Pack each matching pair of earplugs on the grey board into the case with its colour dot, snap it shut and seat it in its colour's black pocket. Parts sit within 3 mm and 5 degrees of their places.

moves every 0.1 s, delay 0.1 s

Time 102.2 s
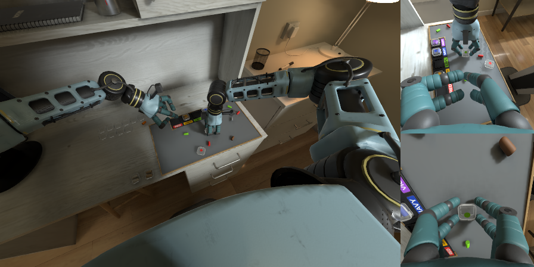C557 R513633342496600499513500401024t519480631i519520631m481523631r481477631e583551320 L478602338573568508512498401000t501499632i519487605m481487606r481512606e402548270 E478557

Rr500519494 L525531505
Rm500481494 L523532503
Rr500520494 L523533502
Rm500480493 L523534502
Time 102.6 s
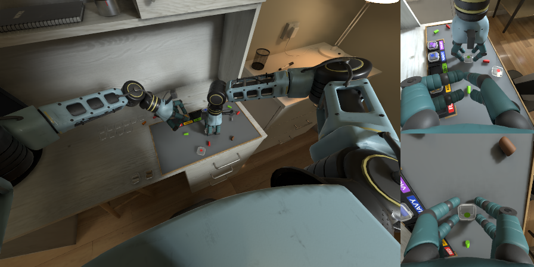C557 R513633342496600499513500401024t519480631i519520631m481523632r481477631e583551320 L487613341574567508512499401000t501499632i519487605m481487606r481512606e408555274 E478557

Rr500521493 L523534502
Rm500479493 L522533502
Rr500522493 L520530501
L517525501
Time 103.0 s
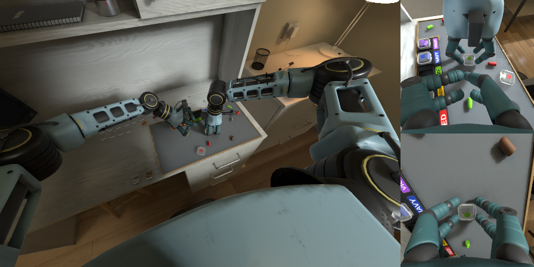C557 R513633342496600499513500401024t519480631i519520631m481523632r481477632e583551320 L495625342574567508512499401000t501499632i519487605m481487606r481512606e416562277 E478557

Rm500478492r500522492 L511516500
Rr500523492
Rm500477492
Rr500524491
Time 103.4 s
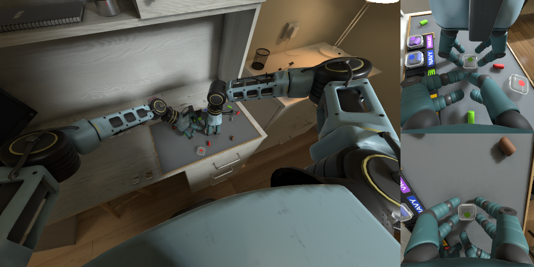C557 R513633342496600499513500401024t519480631i519520631m481523632r481477632e583551320 L499630342573567509513499401000t501499632i519487605m481487606r481512606e419565277 E478557

hold
Rm500476491
Rr500525490
hold
Rm500475490 L498499498
hold
Rm500474490r500526489
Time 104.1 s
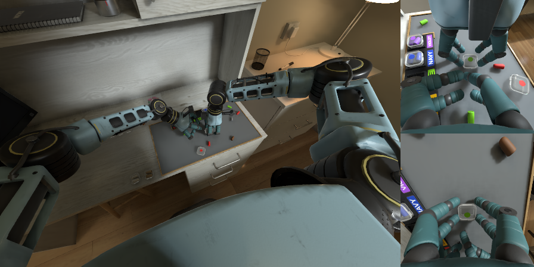C557 R513633342496600499513500401024t519480631i519520631m481523632r481477632e583551320 L498630342573567509513499401000t501499632i519487605m481487606r481512606e419565277 E478557

hold
Rm500474489r500527489
Rm500473489
Rr500527488
L502500499
Rm500472488r500528488 L506502499501500499500
L510503500
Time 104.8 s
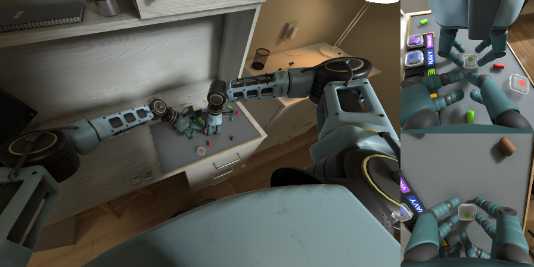C557 R513633342496600499513500401024t519480631i519520631m481523632r481478632e583551320 L499630342573567509513499401000t501499632i519487605m481487606r481512606e419565277 E478557

L510504500
Rm500471487r500528487 L508505500
Rr500529487 L506505499
Rm500470487 L503505499
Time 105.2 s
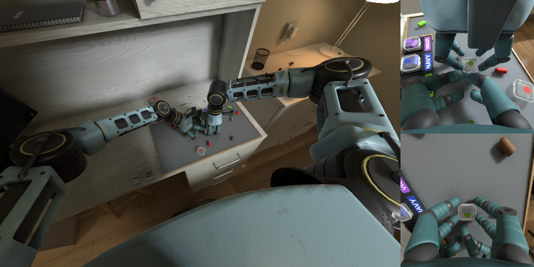C557 R513633342496600499513500401024t519480631i519520631m481523632r481478631e583551320 L502632343574567509513500401000t501499632i519487605m481487606r481512606e422567278 E478557

L502504499
R500500499500500504500m500470486 L501503499
R501500499499500510500m500469486r500530486 Lt500501500
R502499499498500516500
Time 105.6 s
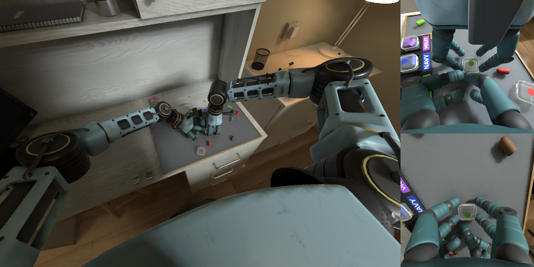C557 R513633342492600499513500401024t519480631i519520631m481522632r481478632e585551319 L503633343574567509513500401000t501499632i519487605m481487606r481512606e423568278 E478557

R503499499497500519500
R502498500498500517500m500469485r500531485
R501499499m500468485 Lt500501500
Rt500489500i500511500m500479489r500521489
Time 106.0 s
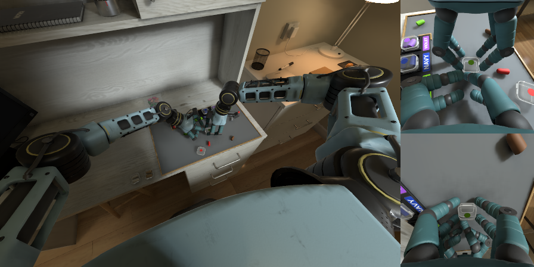C557 R513633342474596496513500401024t519480631i519520631m481522631r481478631e593553314 L503633343574567510513500401000t501499632i519487605m481487606r481512606e423568278 E478557

Rm500480490r500519490
Rm500482490r500518490
Rm500483492r500517492
Rm500485493r500516493
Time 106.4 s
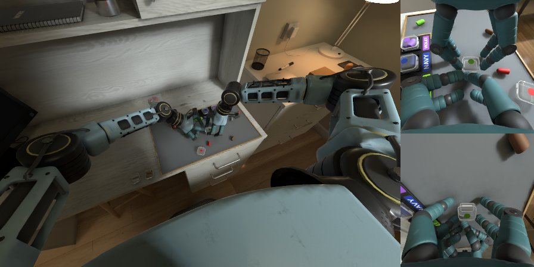C557 R513633342473596496513500401045t519469631i519530631m481522629r481477629e593553314 L503633343574567510513500401000t501499632i519487605m481487606r481512606e423568278 E478557

Rm500486494r500514494
Rm500488495r500513495 L499498498
Rm500489497r500511497 L497495498t500502501
Rm500490498r500510498 L496493498
